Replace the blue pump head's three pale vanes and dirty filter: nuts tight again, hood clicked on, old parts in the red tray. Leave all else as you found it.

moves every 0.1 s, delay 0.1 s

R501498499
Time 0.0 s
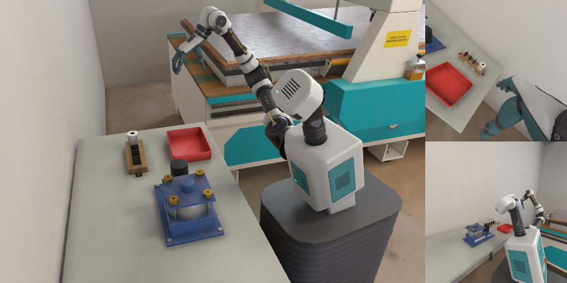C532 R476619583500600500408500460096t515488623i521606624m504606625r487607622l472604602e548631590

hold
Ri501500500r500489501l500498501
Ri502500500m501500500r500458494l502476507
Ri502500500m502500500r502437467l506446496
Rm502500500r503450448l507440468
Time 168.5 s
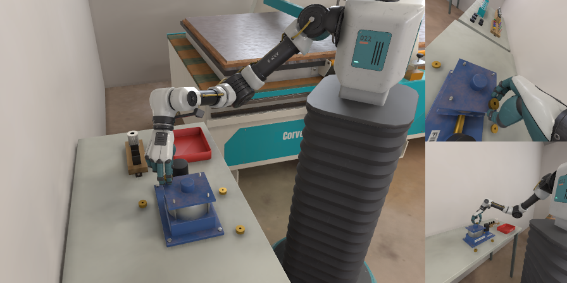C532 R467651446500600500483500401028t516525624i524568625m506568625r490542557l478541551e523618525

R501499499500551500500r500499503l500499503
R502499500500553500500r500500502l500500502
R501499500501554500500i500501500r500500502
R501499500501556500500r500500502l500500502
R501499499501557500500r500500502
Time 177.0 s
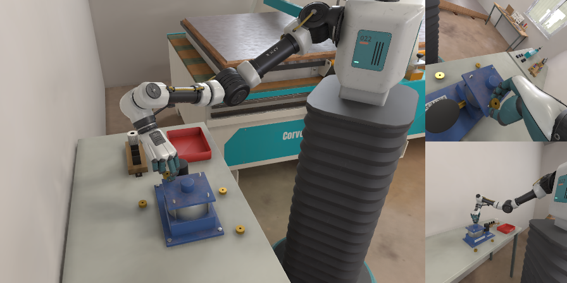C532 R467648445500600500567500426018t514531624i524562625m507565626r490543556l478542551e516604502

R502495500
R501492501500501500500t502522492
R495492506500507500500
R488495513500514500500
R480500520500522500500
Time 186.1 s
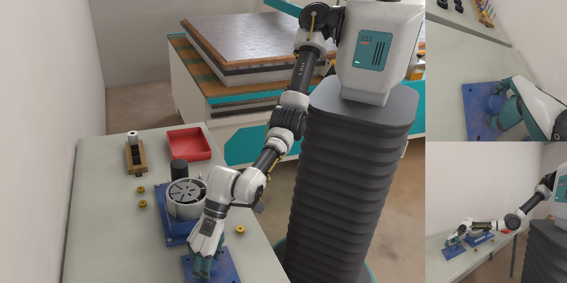C532 R498680390501600500454500411050t515514624i524579625m506579625r490540561l478540556e558622473

R501485501r500500502
R502484501r500500502
R502486500l501500501
R502490500
R501495500l500500501
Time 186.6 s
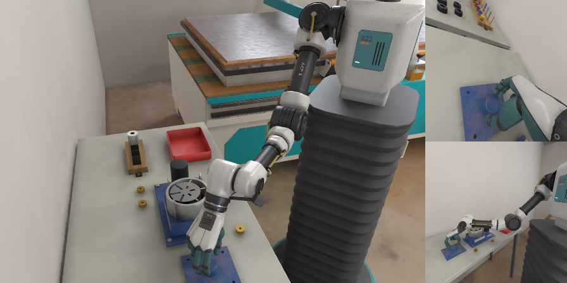C532 R499674390500600500454500411049t515515624i524579625m506579626r490540566l479540558e558622474

Rl500499501
hold
hold
Rt500497501i499504501m500495498
Rt500489502i497513502m499479487
Rt500480500i495521500m499467468
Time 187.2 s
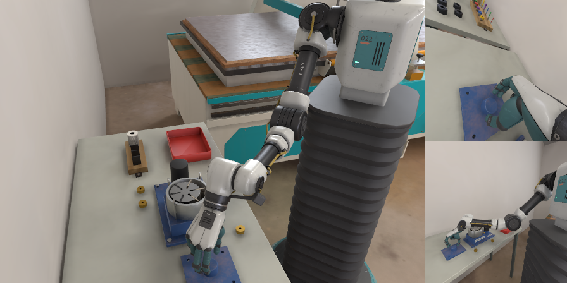C532 R498674390501600500454500411049t515514624i523580625m506578625r490540566l478539559e558622474

Rt500478498i494521497m500474459
Rt500484497i494513497m501487468
Rm501499484
Rm501499492
hold
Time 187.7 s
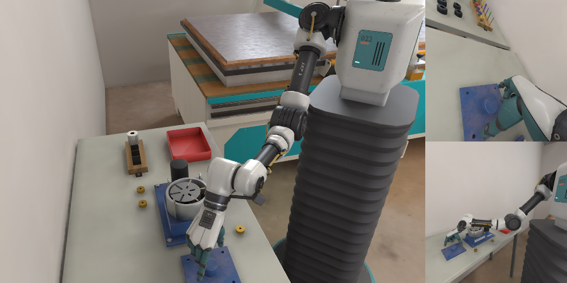C532 R498674390501600500454500411071t515489623i515605624m506544579r490540566l478539559e558622474

Rm500499497
R501497500
R501495500
R501490503500502500500
R500484508500507500500
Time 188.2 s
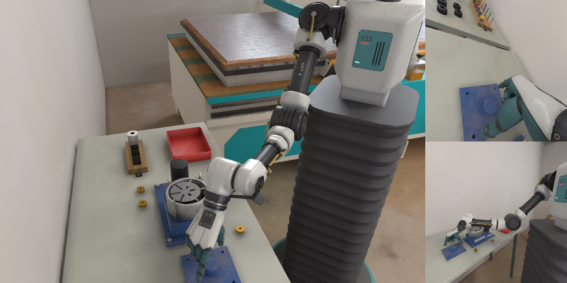C532 R498673390501600500454500411072t515488623i515606624m506543574r490540566l478539559e558622474

R498480513500511500500
R497477517500514501500
R496477521500515500500t500517502i500489502
R496478523500515500500
R495480524500515500500t500514501i500485501
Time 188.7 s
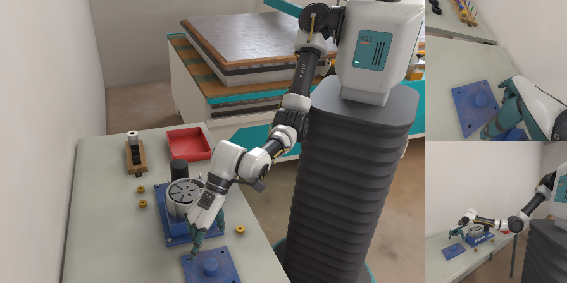C532 R497663397500600500437500423066t515492624i515602625m506543574r490540566l478539559e561626478

R495482524501515500500t500510500i500489500
R494482525501514500500t500510500i500490500
R494483526501514500500t500512500i500489500
R494483526500515500500t500510500i500489500
R495483526500515500500t500509500i500489500
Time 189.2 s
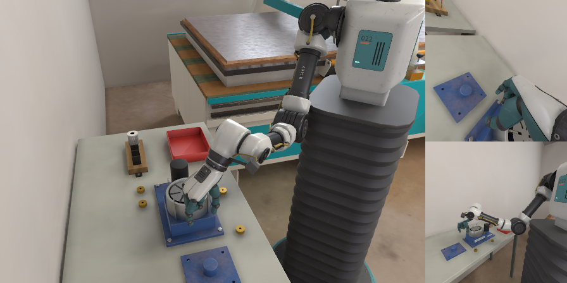C532 R493654411500600500418500443035t515513625i515582626m506543574r490540566l478539559e562629483

R495483527501515500500t500508500i500487500
R494484526501515500500t500509500i500487500
R494486526500514500500t500511500
R494486527501514501500t500505499i501493499
R494487528501515501500t500505499
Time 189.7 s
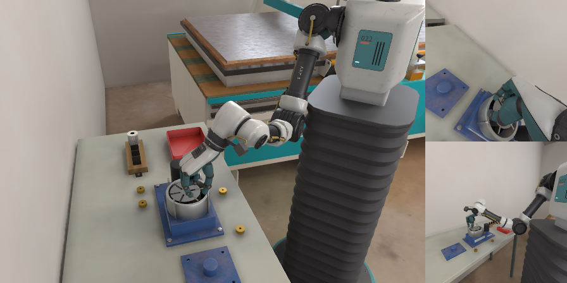C532 R489646425500600499405500468011t515528625i515564626m506543574r490540566l478539559e560631488

R494489529500515500500t500502499
R494493529500515500500t500501500m500500499r500500499
R494497529501515500500m500501500r499500500
R494503527501516500500m500500499r500500499
R495512523500516500500t500501500m500500501r500500501
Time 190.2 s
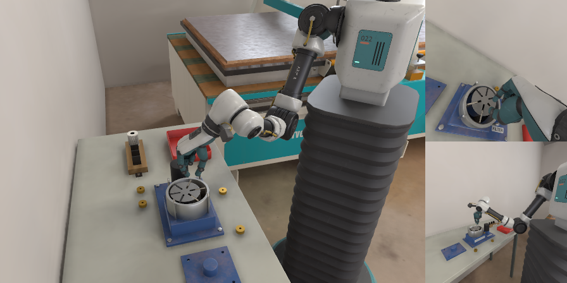C532 R485643441500600500400500496005t515532624i516560625m506544574r490540565l478539559e556633494

R497518517500514500500m500500499r500500499
R499519511500512500500l500500499
R500516506501509500500t500501500m500500501r500500501l501500500
R501510502m500499500r501500500
R502506500r500500499l501500500
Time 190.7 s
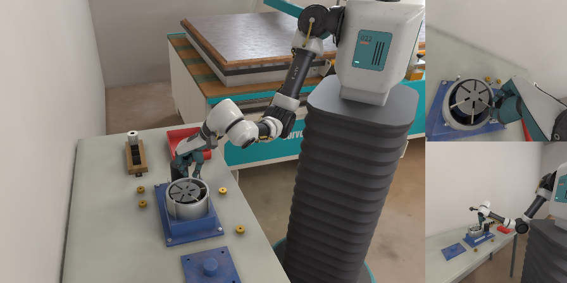C532 R483651449500600500402500520004t515533624i516560625m506544573r490540565l479539559e556635500

R502504500m500500499
R501504500l500500499
R501504500i500501500m500500501r500500501l500500501
R501504500t500501500m500500501l500500501
R501504500m500500499r500501500l500501500
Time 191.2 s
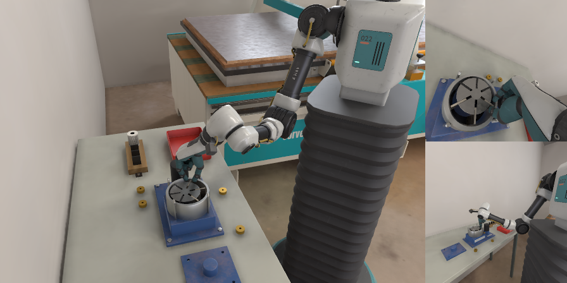C532 R483655449500600500402500521003t515533624i516560625m506543573r490540565l479539559e557635500

R502505500m500500499r500500499l500500499
R502505500m500500499r500500499l500500499
R501504500
R501501500i499501500
hold
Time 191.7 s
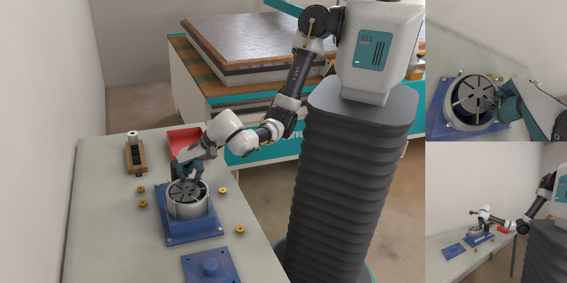C532 R483658449500600500402500521002t515534624i516559625m506543573r490540564l479539558e557636501

hold
Rt500504499i500497500m500500498r500500499l500500499
R501499501500501500500t501505498i501496499m500500497r500500497l501500498
Rt501505498i501495499m500500497l501501497
Rt500502500i500498500m500500497r500500497
Rt500500501i499500500m500500497r500501498l500501498
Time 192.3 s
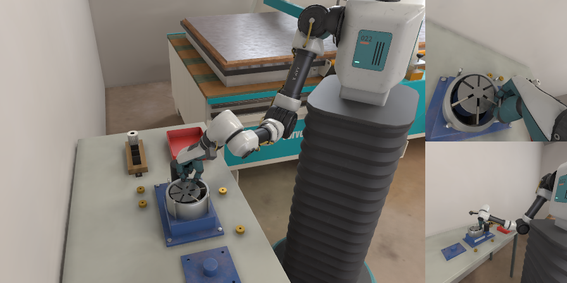C532 R483658449500600500402500521000t515538623i517556624m506544569r490540561l479540556e557636501

hold
Rt500501500i500499500
Rt500503499i500497499
R501498500500499500500m500500499r500501499l500500499
Rt501503499
Rm500501499r499501498
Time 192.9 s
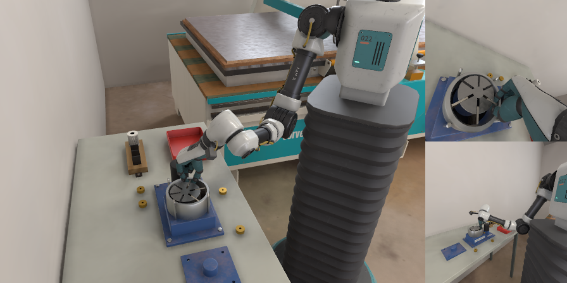C532 R483658449500600500402500521000t515539623i516556624m506544567r490541560l479540554e557636501

hold
Rm500500499
R502497500l500501499
R502489500
R501480499
R501473499t500502499
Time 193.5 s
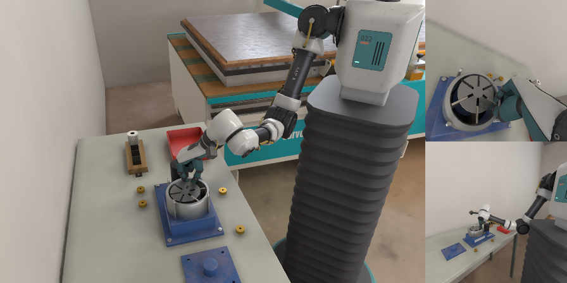C532 R483656449500600500402500520000t515539623i516555624m507544566r490542558l478541553e557635500

R501471500
R501472501
R501475502
R500482510500502502500
R499487521501505505500
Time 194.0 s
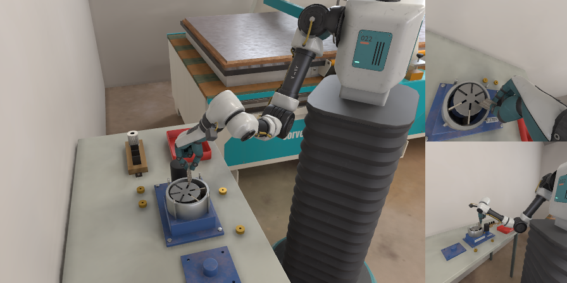C532 R483643449500600500402500520000t515539623i516555624m507544566r490542558l478541553e554633497

R498488536502507508500
R497487547503509510500
R495489556504511512500
R494494559505512513500t500503499i500497499
R494501560506513513500t500502500i500498500m500500499
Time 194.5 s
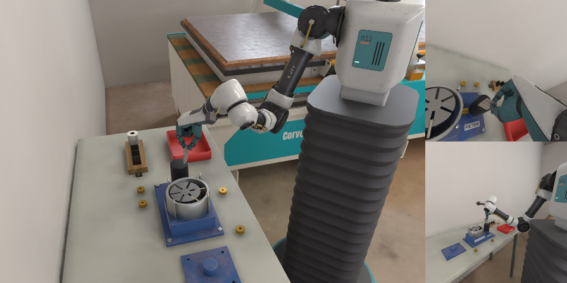C532 R480637469485599505407484534000t515539623i516555624m507544566r490542558l478541553e551636513

R494507559507513512500t500503499i500497499
R494512559508512512500t500503500i500498500r500500499
R494516557508512512500
R494521555508512511500t500503499i500497499
R494524554508512511500
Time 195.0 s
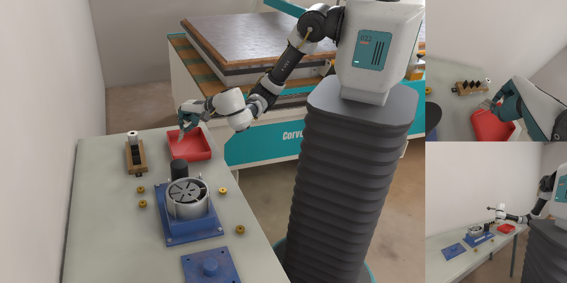C532 R475642503466591522424459550000t515539624i516555625m507544565r490542558l478541553e548631546

R494525553509513511500t501504499i501496499
R494526551509513510500
R494527546509511509500r500500501
R495526540509510508500t500504499
R497520528507508505500i500496499
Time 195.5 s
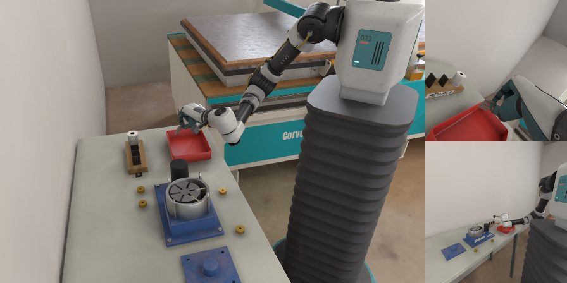C532 R470656533456578545446438556000t515539624i517555625m507544565r490542558l478541552e550625562

R499513516504505503500
R499506507502502502500
R500502502i501495498
hold
Rt501505499
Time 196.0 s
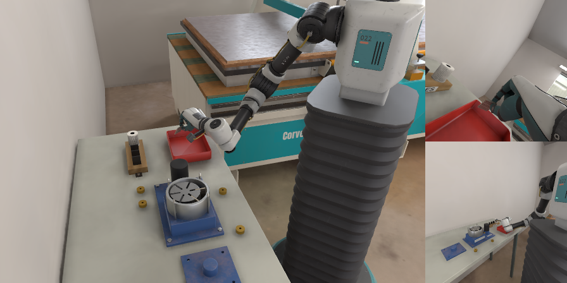C532 R469663542456572554455430556000t515539624i516555625m507544565r490542558l478541553e551626562

hold
hold
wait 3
R500499498
hold
hold
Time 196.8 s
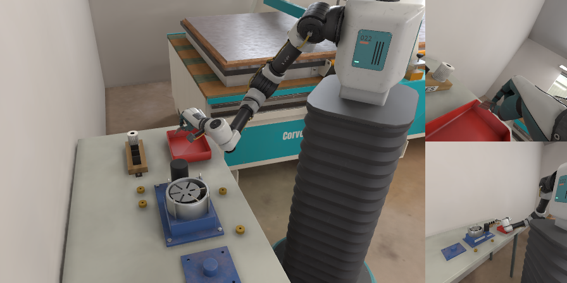C532 R469663542456572554455431556000t515540624i517555625m507544565r490542558l478541553e551626562

hold
R499505502
R498511504
R498516503
R499517501
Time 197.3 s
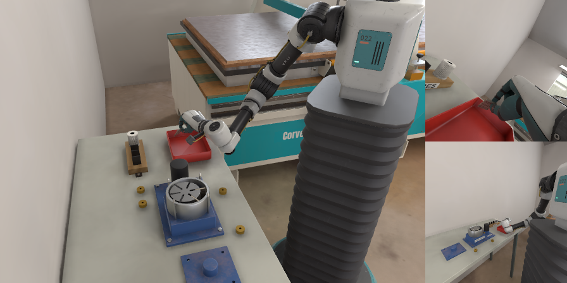C532 R468667543456572554454431556000t515540624i517555625m507544565r490542558l478541553e552627561

R500516500
R501513499
R500507498
R501502499
hold
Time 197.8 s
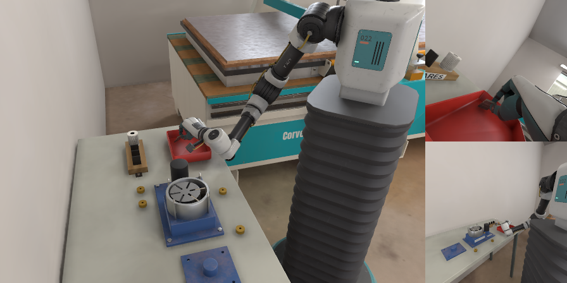C532 R468674543456572554455431556000t515540624i517555625m507544565r490542558l478541553e554630557

hold
Rt501504499i500497499
Rt500501500i500499500
Rt500499500i500501500
Rt500497500i500503500
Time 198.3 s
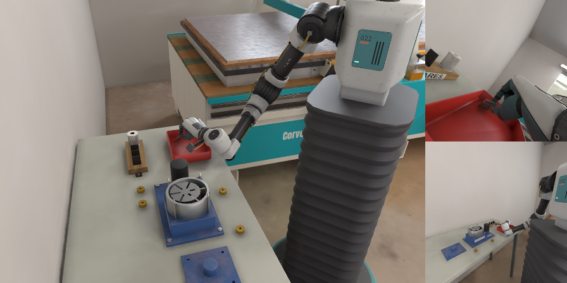C532 R468674544456572554455431556000t515539624i516556625m507544565r490542558l478541553e554630557

Rt500495500i499505500
Rt500491500i499508500m500499503r500500502l500500502
Rt500493500i499506500m500498504l501498505
Rm500500507r501497504
R501498498m500500505r500498504l500500503
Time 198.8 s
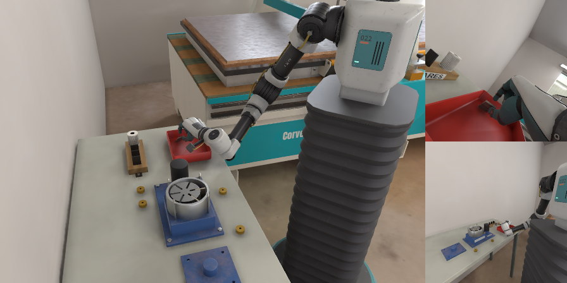C532 R468674544456572554455431556008t515530624i515563625m507543568r490542560l478540556e554630557

R504498495m500501504r500499505l500500502
R507498491
R508498489m499500502
R508498489l501500501
R505499493
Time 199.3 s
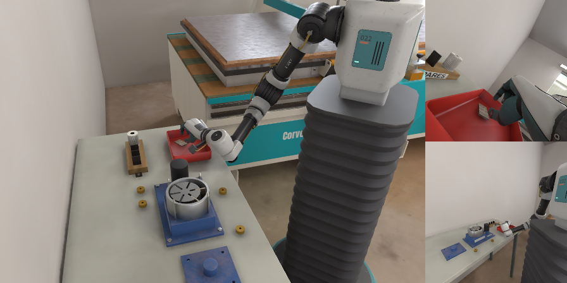C532 R471674540456572554455431556009t515530624i515564625m506543574r490540566l478540559e556631556

Rl500499501
hold
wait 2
R501492499
R500485498500501500500
R494483493497502498500
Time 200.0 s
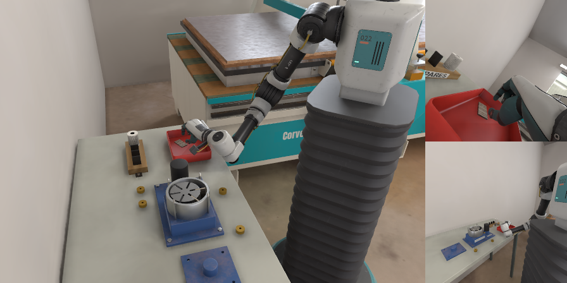C532 R472673539456572554455431556009t515530624i515564625m506543574r490540566l478539560e556632555

R487485487493504496500
R477485479489506494500
R468485471485508492500t500503500i500497500
R461486465481510491500
R457487461478511492500i500499500
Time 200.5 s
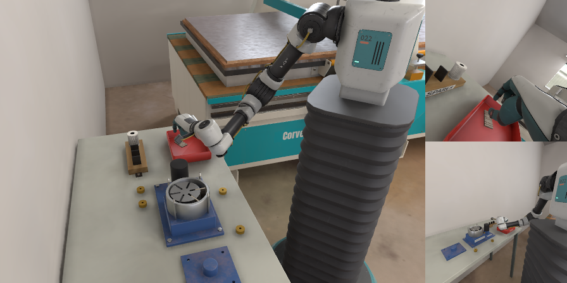C532 R462666531467583544455445570008t515530624i515564625m506543574r490540566l478539560e545629549

R455487459477511493500t501507498i501494498m500501498r500500498l501501498
R456489459477510493500t500501500i500499500m500501500r500501500l501500500
R461493464479509495500t501505499i501495499m500500499r500500499l501500499
R469496471482508497500t501509497i501492497m500500497r500500497l500500497
R478499479486506498500t500497501i499503501m500500501r500500501l500500501
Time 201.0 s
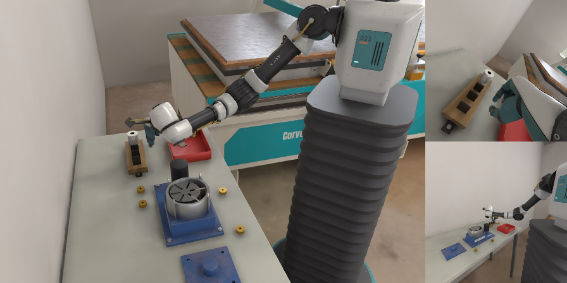C532 R438662507487599508467488594000t516537623i516558624m506544573r490540565l479539559e523617517

R486501486491504499500t499500500i500501500m500500501r500500501l500500501
R493501493495502500500t500504499i500497499m500500499r500501499l500501499
R498499498t499496501i499502501m500500501r500500501l500500501
R501498500t500494502
Ri499505502l500500501
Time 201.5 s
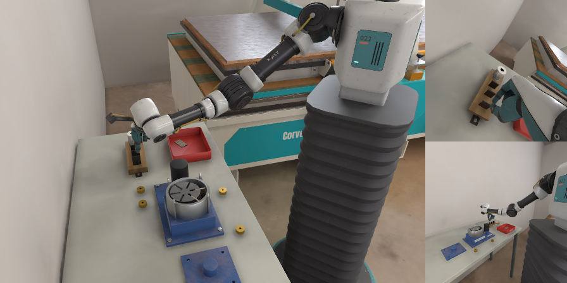C532 R432663501489599497472500596000t515537623i516557624m506543573r490540565l479539559e520613511

hold
Rt500499500
Rl501500501
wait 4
R502497502
hold
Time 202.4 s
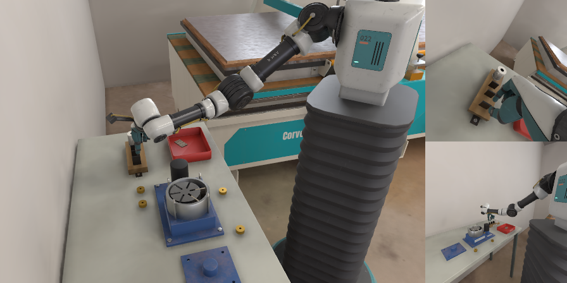C532 R432663501489599497472500596004t515533624i516560625m506544574r490540566l479539560e520613511

hold
hold
R502507503
R502515506
R502516505
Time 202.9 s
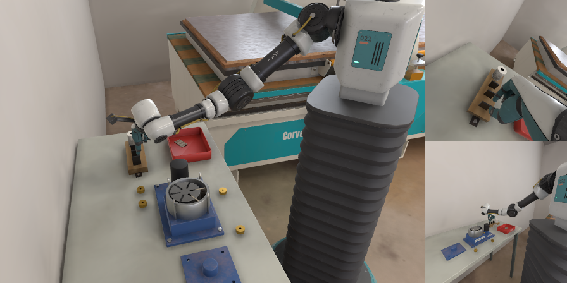C532 R432666502489599497472500596004t515533624i516560625m506544574r490540566l479539560e520613511

R501511502
R501508500
R502506499t500505500i501495500
R502503500
Rt500505500i501495500
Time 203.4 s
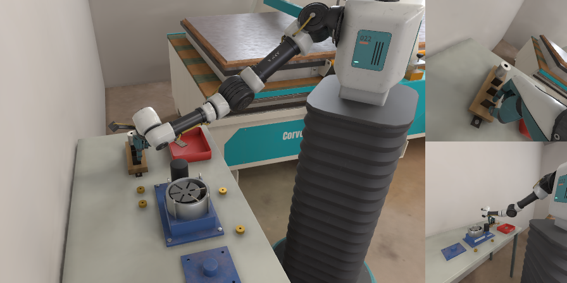C532 R432672503489599497472500596001t515535625i516558626m506544574r490540566l479539560e520613509

Rt500505500i500495500
Rt500505500i500495500
Rt500502499i500497499
Rt500506497i501494497m500500499r500500498l500500498
R502497500t500508497i501493497m500500497r500500497
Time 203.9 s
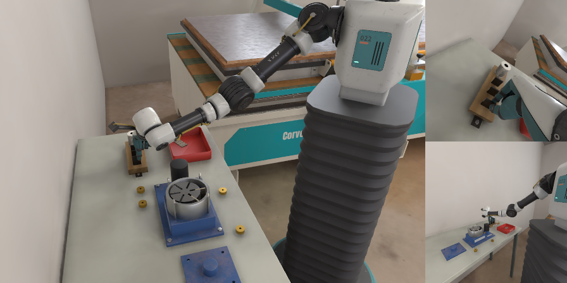C532 R432672503488599497472500596000t515538625i516553626m506544574r490540566l479539560e520613509

R502491500t501510497i501496498r500500497l500500497
R502483500t501509497i501498498m500500497r500500497
R502479501i501498498m500500497r500500497l501500498
R503478500i500498498m500500497r500500497l501501498
R506477496500496500500
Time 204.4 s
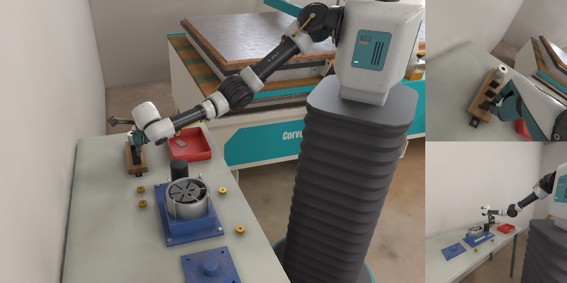C532 R432666503488599497472500596000t515537625i517551625m506544569r490540562l479540556e520613511

R510476491500492500500i500498498m500500497r500501497l500500498
R516474485500488500500
R522472478500485500500i500498498m500500497l500500498
R529471471500482500500
R535471465500479500500i501498498m500501499r499501499l500501499
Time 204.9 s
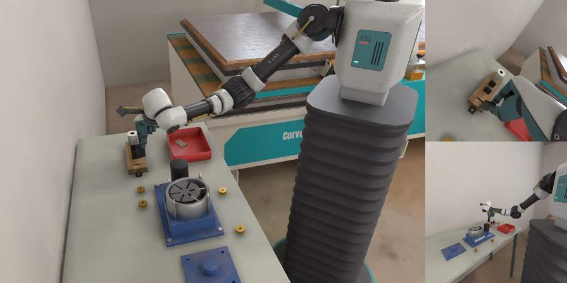C532 R440653495489599495453499588000t515537625i517551625m506544565r490541558l479540553e523617520

R538474461500478500500
R539477459500478499500
R539480457500478499500
R539484457500478500500
R541490457500478500500
